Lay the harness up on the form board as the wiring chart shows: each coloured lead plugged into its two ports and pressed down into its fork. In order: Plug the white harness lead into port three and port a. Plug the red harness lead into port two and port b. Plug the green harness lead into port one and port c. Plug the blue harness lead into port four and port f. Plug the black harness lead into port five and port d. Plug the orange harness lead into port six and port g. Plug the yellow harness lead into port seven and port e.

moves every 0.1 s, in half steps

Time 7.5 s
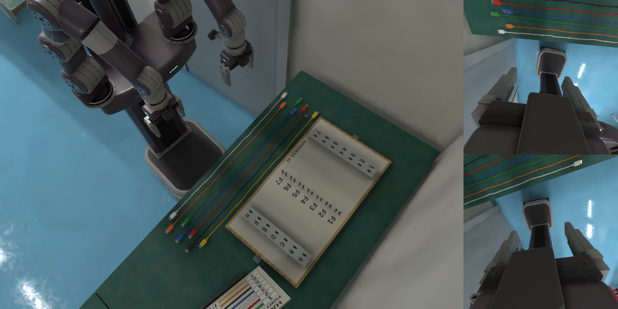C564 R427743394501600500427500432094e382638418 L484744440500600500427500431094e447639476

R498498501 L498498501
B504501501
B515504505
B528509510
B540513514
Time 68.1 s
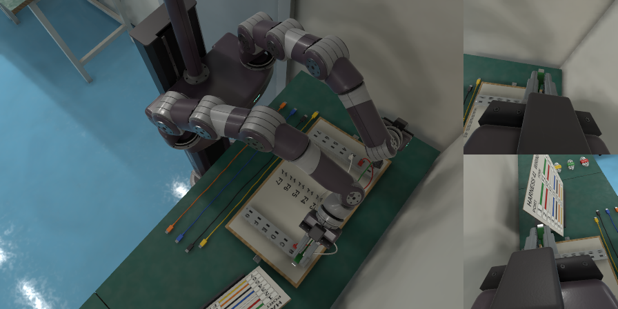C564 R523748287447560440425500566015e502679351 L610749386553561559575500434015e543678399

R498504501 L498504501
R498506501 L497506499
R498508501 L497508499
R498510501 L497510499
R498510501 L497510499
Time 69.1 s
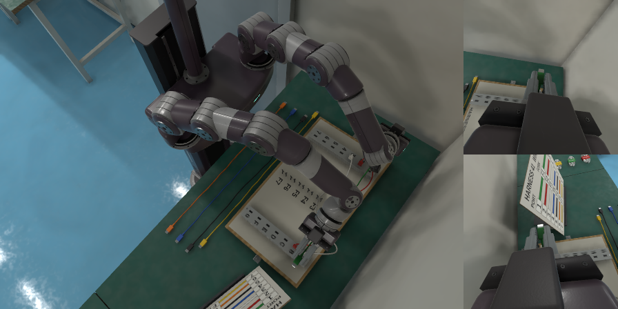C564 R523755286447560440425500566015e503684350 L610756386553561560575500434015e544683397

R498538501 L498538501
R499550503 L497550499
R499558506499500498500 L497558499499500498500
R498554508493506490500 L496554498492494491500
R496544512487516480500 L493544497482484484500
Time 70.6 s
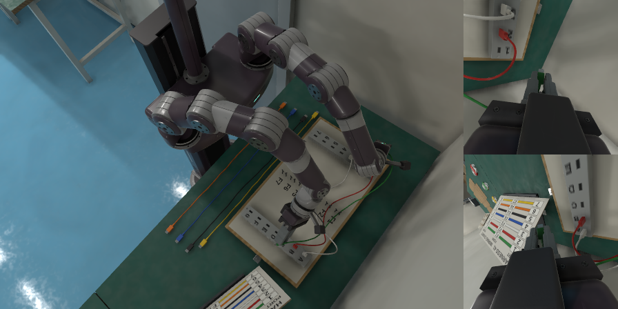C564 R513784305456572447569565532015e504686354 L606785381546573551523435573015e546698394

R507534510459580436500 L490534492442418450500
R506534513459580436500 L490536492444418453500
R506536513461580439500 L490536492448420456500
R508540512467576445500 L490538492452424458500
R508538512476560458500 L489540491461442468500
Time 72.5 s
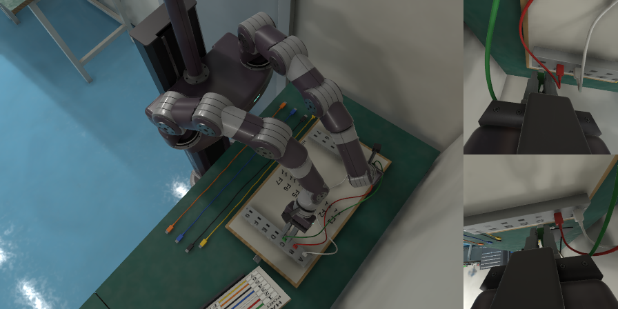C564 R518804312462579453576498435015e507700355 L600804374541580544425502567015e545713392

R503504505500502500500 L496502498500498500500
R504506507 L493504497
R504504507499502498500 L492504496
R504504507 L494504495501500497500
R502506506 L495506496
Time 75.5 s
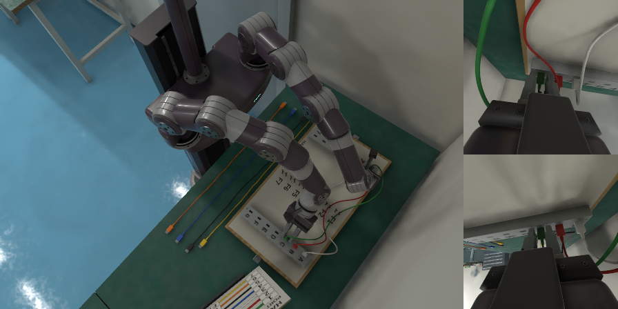C564 R520810313461579454575498434022e508706356 L599810372541579545425502566022e544721391

hold
R499498503 L497496502
R503492508502500496500 L493490497495500503500
R506482513509500492500 L487482492491500508500
R513470523514500488500 L478470486486498512500
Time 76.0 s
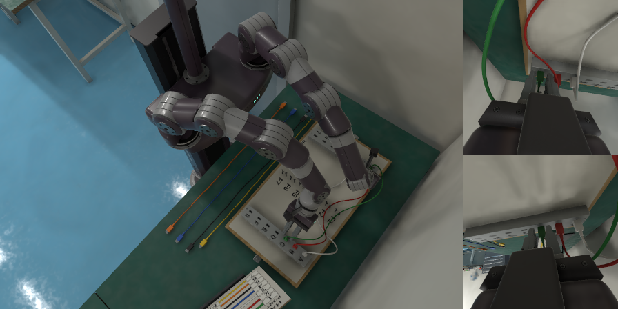C564 R522807315464583457575498434022e508703356 L597807371538583541425502566022e544716391

R515456529515500487500 L472456483486498515500
R508438526512502489500 L473436489489500512500
R498424518510502493500 L480424499493500507500
R489422512 L486420507
R481426508499500503500 L489424520
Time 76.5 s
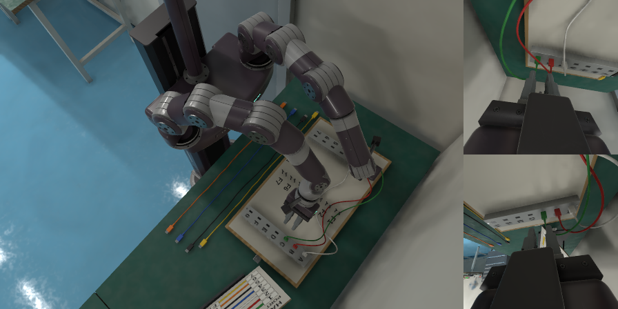C564 R522789320471588464575498433022e503684358 L592789370532588534425502566022e543696393

R467436498493500507500 L498436536507500496500
R456450489488500511500 L505450547512500489500
R457466486488500511500 L508466543514498488500
R468478488490502510500 L506478534512498492500
R483488492 L504488519507500496500
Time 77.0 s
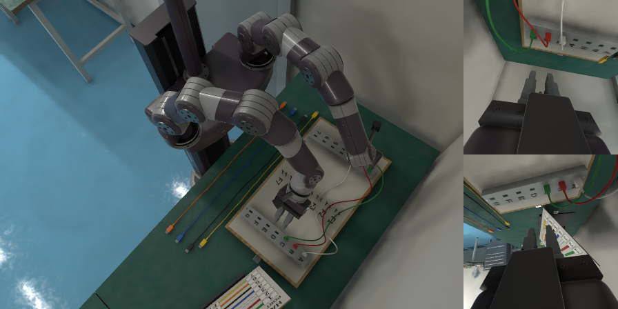C564 R513779318464582456575497433022e498675360 L593779379538583541425502566022e541685397

hold
hold
hold
hold
B498500500
B489500500
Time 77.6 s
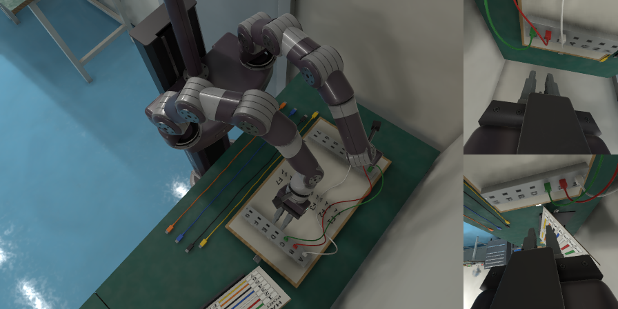C564 R512779318463582456574498433022e498675360 L593779380539582542425502566022e541684397

B474500500
B461501500
R488492511 B455501501
B456501501
B465501500
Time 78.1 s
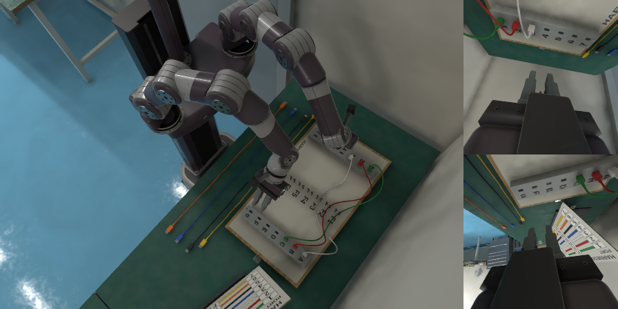C564 R495778334464582456575497433022e483674373 L576778396539582541425503566022e526684411

B481500500
hold
hold
hold
hold
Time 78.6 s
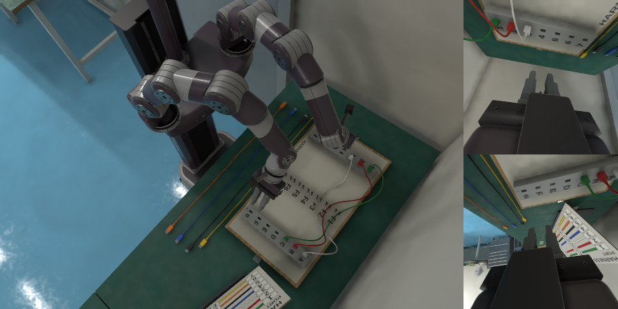C564 R495780334463582456575498433022e480675376 L576780396539582542424502566022e523685414

hold
hold
hold
hold
hold
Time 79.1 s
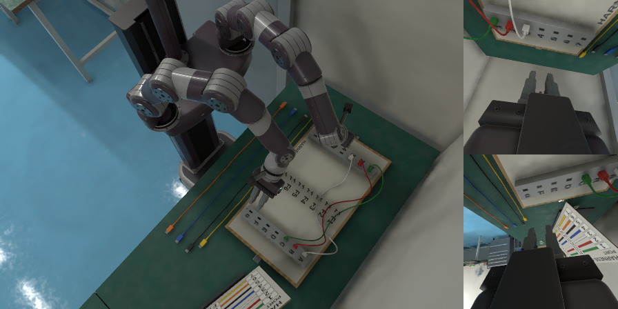C564 R494779334463582456575498433022e480675376 L575779396539582542425502566022e523685414

L497498502
R493496507502494503500 L491496508504506502500
R487498509504484509500 L486496515509516506500
R479498512512468521500 L475498524519532514500
R470496516520450533500 L465498534530548523500
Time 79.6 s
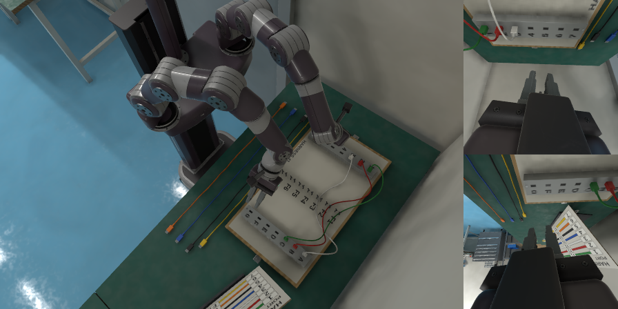C564 R491779336462581455585511449022e480674377 L571779400540580544438489578022e521682414

R452496515526436543500 L453496544540564531500
R436496509529428550500 L443496555546572536500
R422496502531426554500 L439494560549574540500
R413496493534426554500 L438496561550574541500
R410500488534428554500 L438498561552570542500
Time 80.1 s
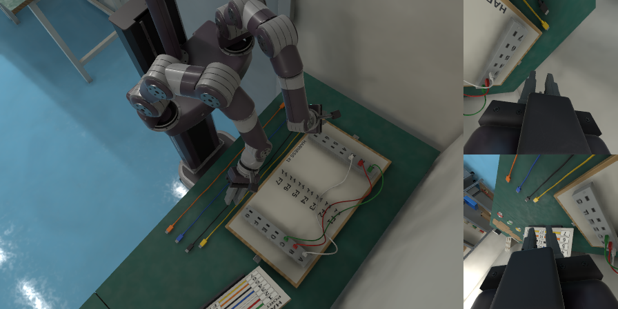C564 R471779337457575450578559521022e476671377 L555779415545575548511442580022e514675416

R405504485535430556500 L438502561554570543500
R405510485536430557500 L438512561553570546500
R405520485538430559500 L439522563555568545500
R405532485538432559500 L439532563556566547500
R406540482538434559500 L441540559556564547500
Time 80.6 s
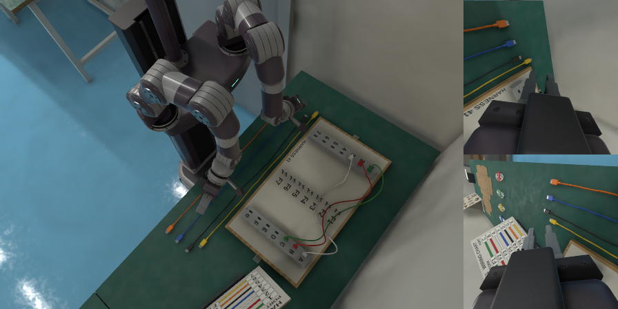C564 R445785332452569445506565576022e472675367 L539785432549568554574434515022e506676412

R412544477539436561500 L449546554554562548500
R421548476540436562500 L457550546556562551500
R435546476541438561500 L470546535556560551500
R450542476539442558500 L481542522554556548500
R467532479531454546500 L492534513541544540500
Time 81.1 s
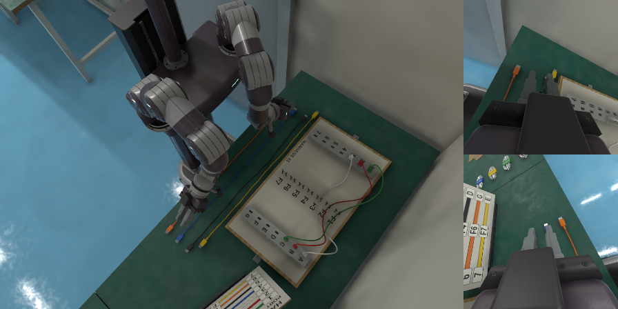C564 R427797325448562441435515574022e467693351 L530798441553561559581484444022e500692404

R480522485524466535500 L497524507530532530500
R491512494513480520500 L499514503517518518500
R497504499504492507500 L499506503507506507500
R501500502
R499500503500500500500
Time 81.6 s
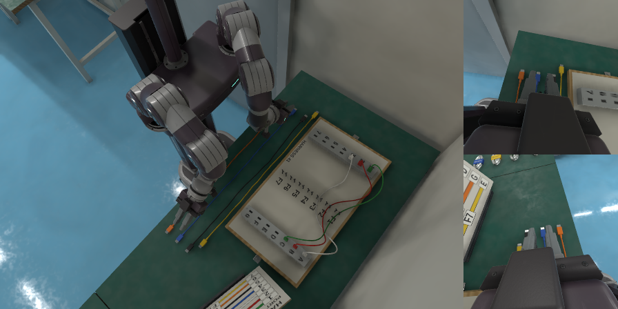C564 R425800323447561440425500566022e466698347 L530801442553560560575500434022e499697402

hold
hold
R495512496 L506514508
R490530490 L511532517
R487546485498500501500 L517548522498500501500
R483556482 L521560524
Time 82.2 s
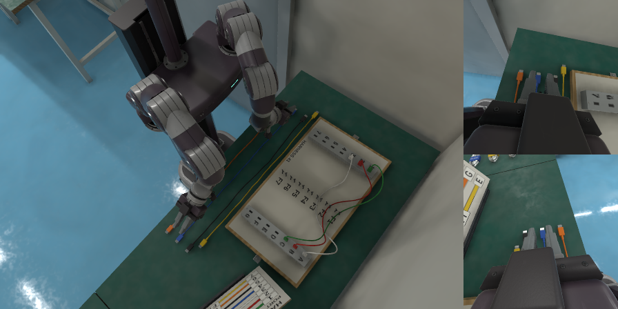C564 R423807321447560440425500566022e464705344 L532807444552560561575500434022e503704402

R485554486 L517558522
R489546491 L510548518497500499500
R494534494 L505536511
R496524498 L502526506
R498518501 L501520504
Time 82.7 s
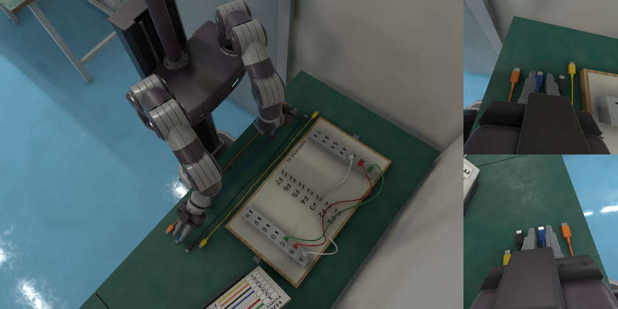C564 R421819317447560440425500566022e460717341 L535819448552560560576500435022e507716403

R499514503 L501516502
R501508502 L501510502
R498504501 L501504502
hold
R499498503
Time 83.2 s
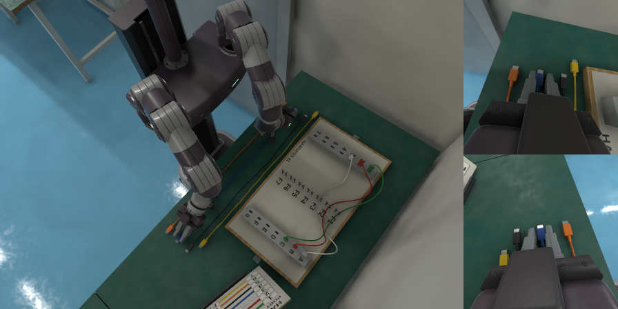C564 R421821317447560440425500566022e459720341 L535822448552561560576500435022e508719404

L498500501
hold
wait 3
R501498504
hold
hold
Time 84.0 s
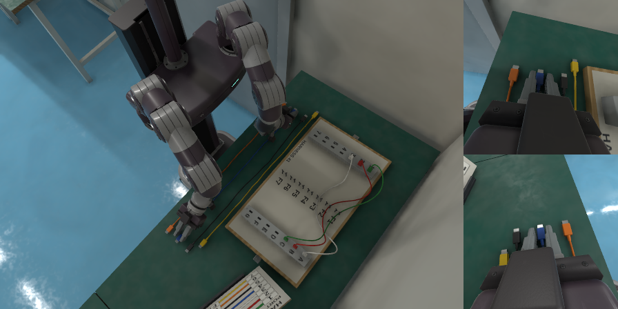C564 R421821317447560440425500566022e460719341 L535822448552561560576500434022e508719404

hold
R498498501500500500478 L499498503500500500478
hold
R499498503
hold
R502494503 L498494501
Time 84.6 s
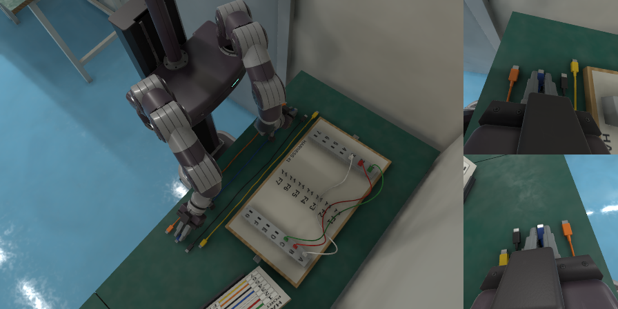C564 R421821318447560440425500566015e460719341 L535822448552560560576500434015e508719404

R503486505 L496486498
R507470510 L495472496
R510452515 L496454498
R518432519 L503434501
R530412523 L513414508
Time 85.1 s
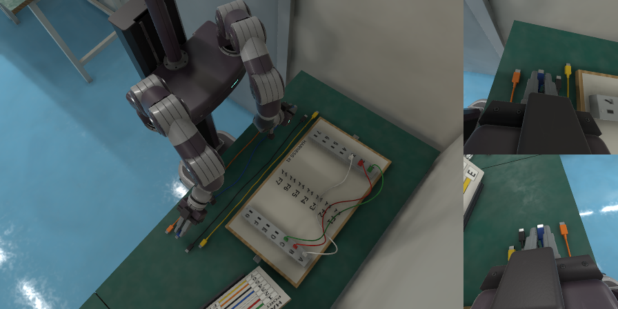C564 R424811320448560440425500566015e463709344 L535812447552561559575499434015e507708403

R548396528 L528398510
R565384531 L543386507
R583380533 L554380502
R599380532 L563378493
R609382523 L566380477503500498500
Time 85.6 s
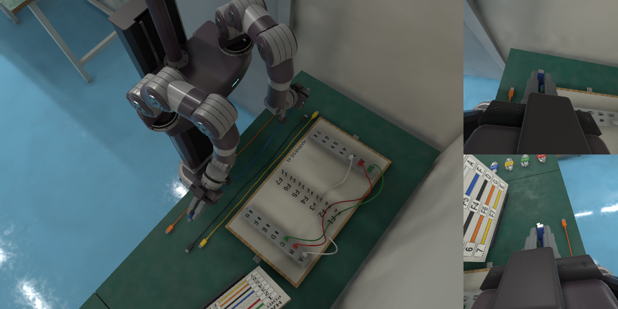C564 R444780328448560440424500566015e474677364 L547781447552562559575499434015e514677415

R618384510 L567382457
R616394494 L567392438
R615406478 L567404421
R606428464 L562424417503500498500
R593446456 L559444419
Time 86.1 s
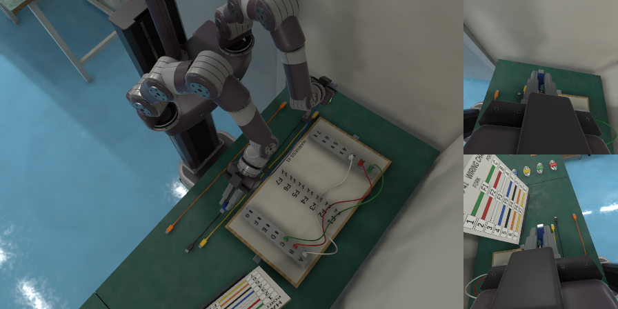C564 R475753326447561441425500566015e473660377 L565754429552561560575500434015e514660424

R576464456 L555464431
R560482457 L551480446
R547492463 L542490459
R536496471 L535496469
R524498479 L526498478500500500500
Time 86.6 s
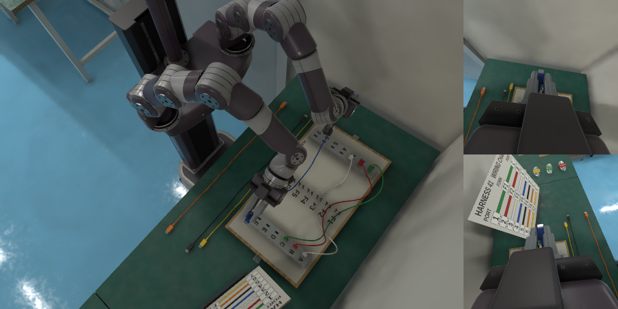C564 R491749315447560441425499567015e477666373 L578749415553560560575500434015e518666420

R514498485 L515498487
R507498493 L506498494
hold
R498498501 L498498501
hold
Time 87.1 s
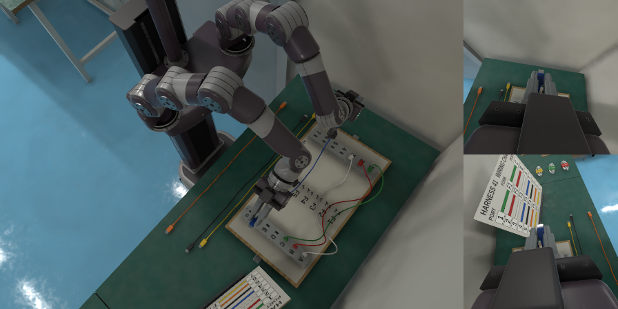C564 R493748313447560440425500566015e478668372 L581749412553560560575500434015e520668420

hold
hold
hold
hold
hold
hold
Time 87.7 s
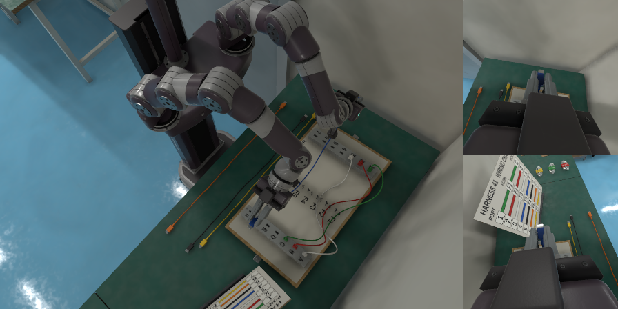C564 R493748313447560440425500566015e478668372 L581749412553560560575500434015e520668419

R497506502 L497508502
R495516503 L495516503
R498526504 L496524501
R498534504 L497532499
R498544501 L498544501
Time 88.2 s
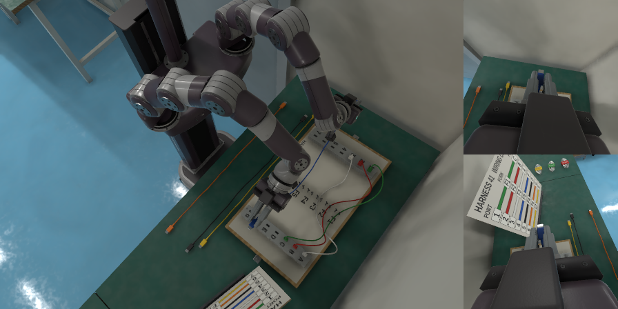C564 R493754313447560440425500566015e480671371 L580755413552560561575500434015e521671418

R498552501 L498550501
R499556503 L497556502
R501558504498500497500 L497560499497500499500
R500554507493506490500 L495554496490494492500
R498544511487516480500 L497544495482484483500
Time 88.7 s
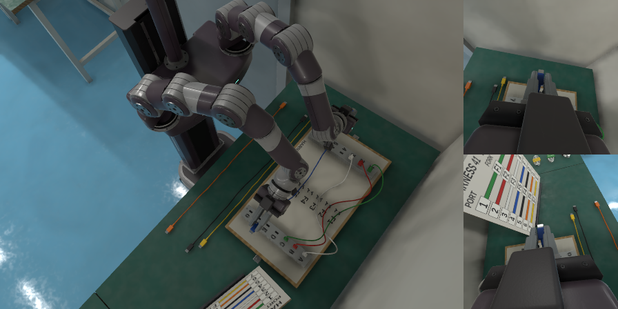C564 R493770313447560440427504568015e485682369 L580770412552560560577497436015e523682413

R492532517475532464500 L503532486467468469500
R488524525464550447500 L510524479454452457500
R482518531457562437500 L513520472442440447500
R482518534454568432500 L515518468437432443500
R485518532451572432500 L511518471437428443500
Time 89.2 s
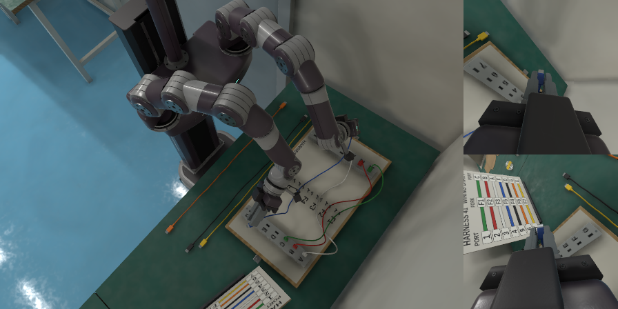C564 R490777320451566443480555581015e485682371 L583778405550566557583445492015e525690411

R489518527451574432500 L508518476439428442500
R496522519454576432500 L500522483440426444500
R503526515457578433500 L495526489441426446500
R505530511457580433500 L490530492441422446500
R507532510456580435500 L490532492442420447500
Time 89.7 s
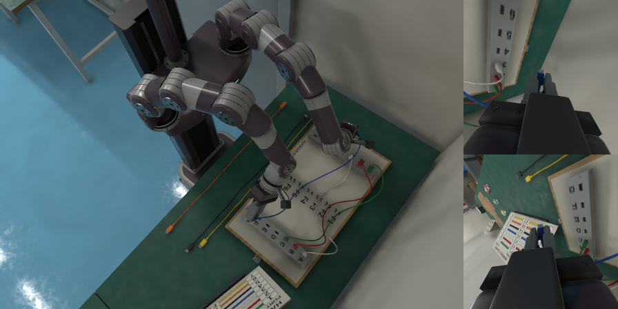C564 R490785325455572448569566531015e484684371 L583785400546572552522434572015e526696411

R507534510457580437500 L490534492444420449500
R507534510459580439500 L490536492444420449500
R506536513462580441500 L490538492447420454500
R506540513466574446500 L490538492450426459500
R508538512475558459500 L487538492463442467500
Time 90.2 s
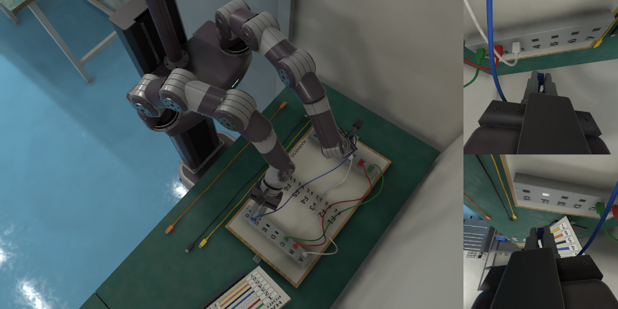C564 R492795328459578452586514450015e485691371 L581796398541578547439485578015e527702410

R509534513484540472500 L488534489475460478500
R510532515492522484500 L487532487486480490500e499528488
R511528517 L485528486495494496500
R509518513499500498500 L489518491
R504508507 L493508497
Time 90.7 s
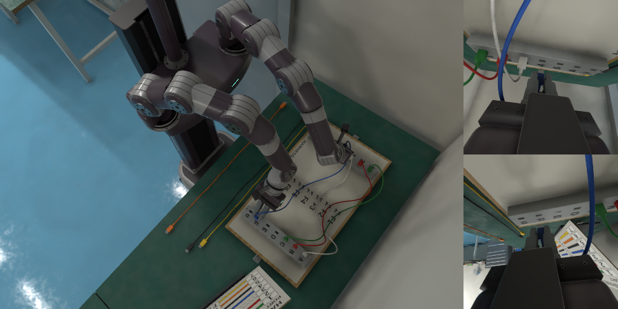C564 R495804331461579454575499434015e488698372 L578804394540579546424500566015e526709408

L496500501
hold
R498498501 L498498501
hold
hold
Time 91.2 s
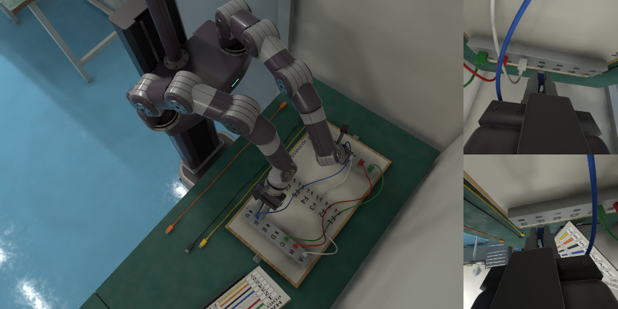C564 R496804331461580454576499434015e488698373 L577805394540579546425500566015e526710408

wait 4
R499500503 L498498501
R501502504 L496500498
R503502508 L494502494497498499500
R504504509 L492504496
R506506508499502498500 L492504496
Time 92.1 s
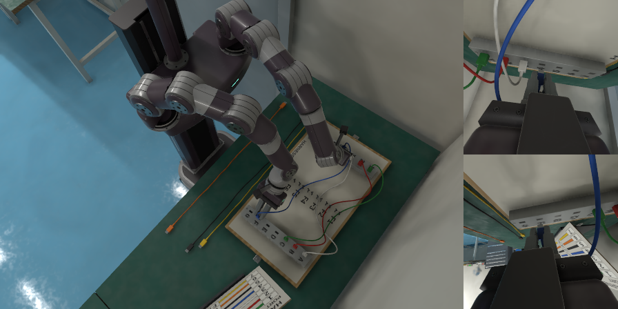C564 R497805332461580454576499434015e488699373 L576806393540580545424501565015e525711408

R503506505 L494504494
R499506503 L496506498
R499506503 L497508499
R498508501 L498508501
R498510501 L498508501
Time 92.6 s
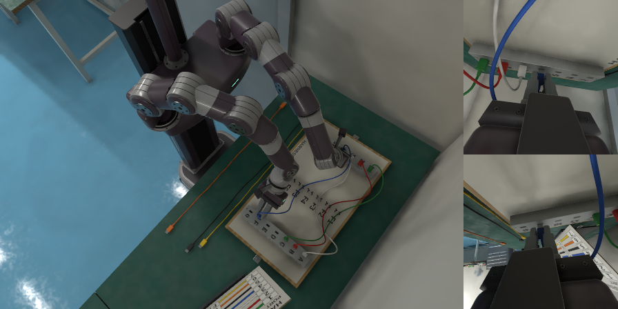C564 R497807333461580454575498434015e489701374 L576808392540580545424501565015e525713407

R498510501 L498510501
R498512501 L498510501
R497514502 L498512501
R497516502 L498516501
R497520502 L498518501498500501500
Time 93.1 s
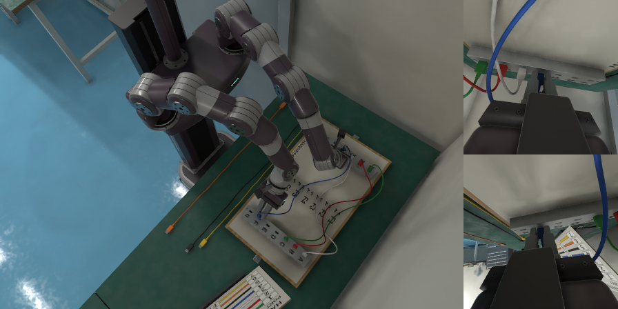C564 R497809333461579452575497434015e489704374 L576809392541579546424502565015e524716407

R497522502 L498522501
hold
R497518502 L498516501
R497514502 L498512501
R497510502 L498508501
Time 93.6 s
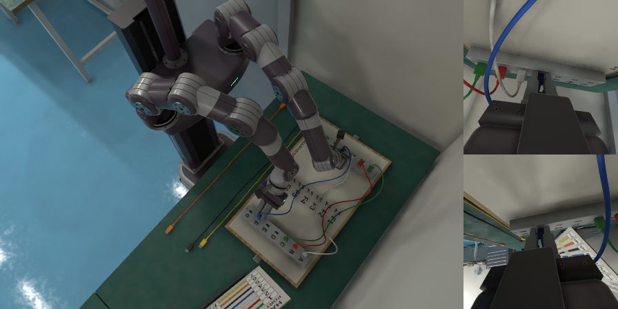C564 R497810333460578452575497434015e490705374 L576810392542578546424502565015e524718407

R497504502 L498502501
R497502502 L498500501
hold
hold
R498498501500500500500 L498498501500500500500
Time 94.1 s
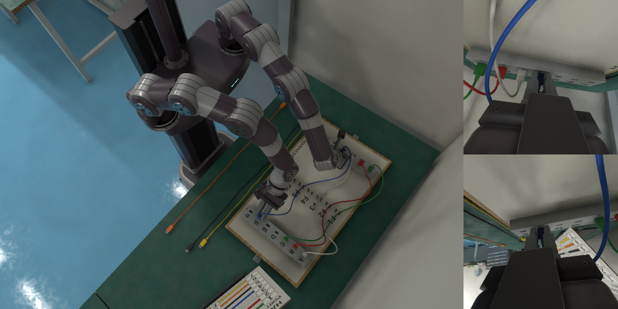C564 R497810333461579453575498434015e489704374 L576810392541579545424502565015e525716407

hold
hold
hold
R498498501500500500510 L498498501500500500510
R498498501500500500507 L498498501500500500507
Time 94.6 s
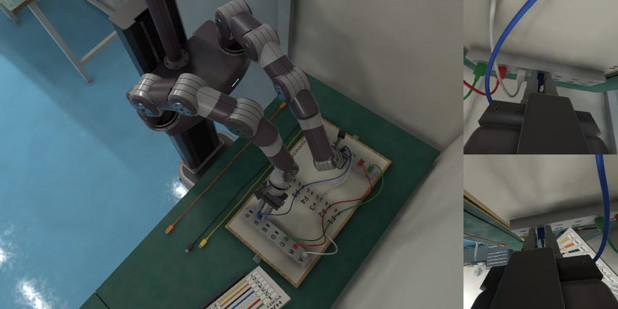C564 R497810333461579453575498434025e489704374 L576810392540579546424501565025e524716407

hold
hold
R499496503 L496496501
R501490509504500495500 L491488497495500503500
R507482517509500492500 L484480491490500507500
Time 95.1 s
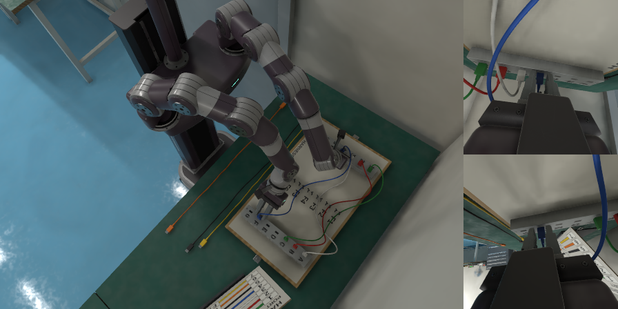C564 R498809334462580454575498434022e489702374 L575810391540580544424502565022e524714407

R512470525514500488500 L478468486486498512500
R515454529515500487500 L474454484486498515500
R508436523512500489500 L477434491486500512500
R497424517510500493500 L481424501491502508500
R487422513509496499500 L482422512497504507500
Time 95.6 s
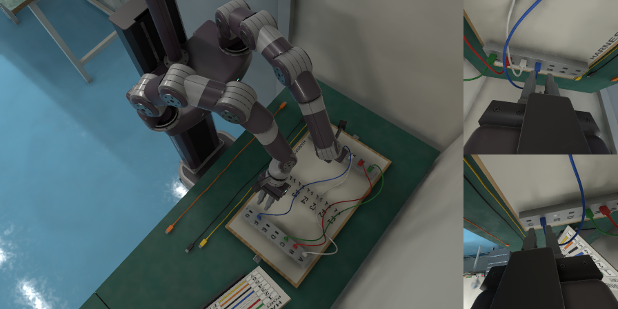C564 R500795340471588463575498434022e485685375 L570796388532588534424502565022e524695409

R476428511506488508500 L482426527507512507500
R455438504501470523500 L482436551523530506500
R435450496503452539500 L481450571540548509500
R427464492509436552500 L475464577550566517500
R427476489519424560500 L469474572557576527500
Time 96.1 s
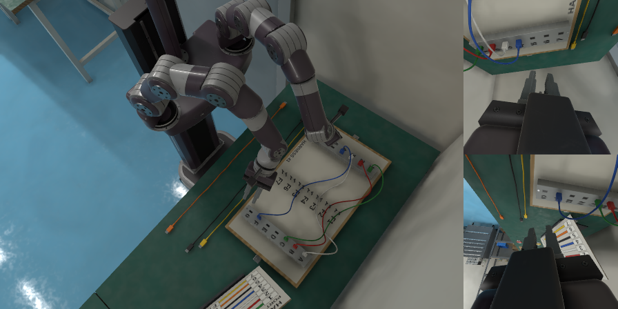C564 R487780340463582456591523465022e479672379 L564780402538582543453477585022e519679414

R431486484526422560500 L462486562557578534500
R431494479532424558500 L458494552554576541500
R426500473535426559500 L457498551554574543500
R422502466538426559500 L457502551555574545500
R420510465538428559500 L457510551553572546500
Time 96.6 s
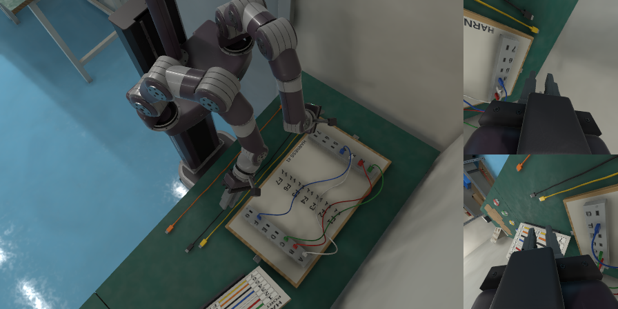C564 R467779333455573449561567542022e476671373 L553779417546573552533432566022e512675414

R420520465538428559500 L457520551554570548500
R419532466539430561500 L459532550557568548500
R420540465540432562500 L460542549557566548500
R425548461541434564500 L466548542556564551500
R433550461543434563500 L473550535556564551500
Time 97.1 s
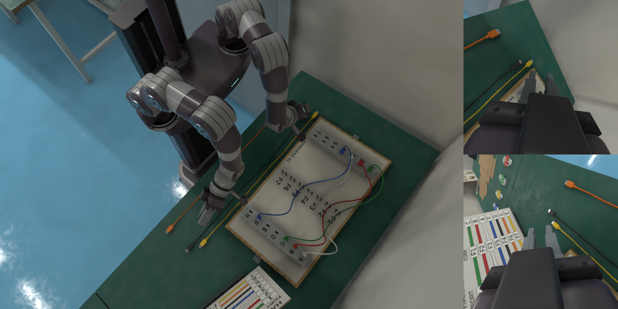C564 R446789322449565444479554582022e472682359 L543789430550565557583446489022e508683408

R443548466543436563500 L482548527556562551500
R455542470539442558500 L488542518552556549500
R472532476531454546500 L495532511541544540500
R483522485522468533500 L500522507529530529500
R492512496511484517500 L501514504515516514500
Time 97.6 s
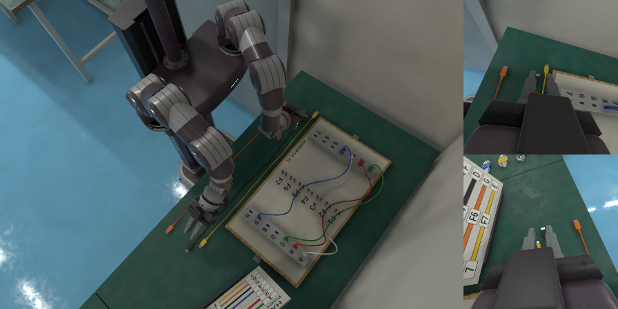C564 R435799314447560440427503568022e469696348 L540800434553559561577497436022e507696403

R498504501503494505500 L499506503504506507500
hold
R499498503500500500500
hold
hold
R495514496 L506514506
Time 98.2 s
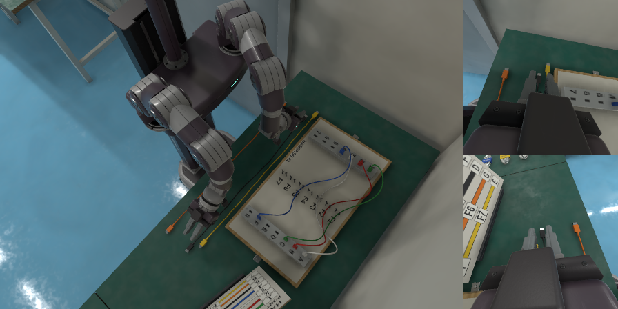C564 R435800314447560440425500566022e469697347 L540801434553560560575500434022e507697403

R489530488 L511532512
R485546481 L517548518
R484558480501500497500 L520558518497498499500
R484556484 L517556518
R488546489 L512548514
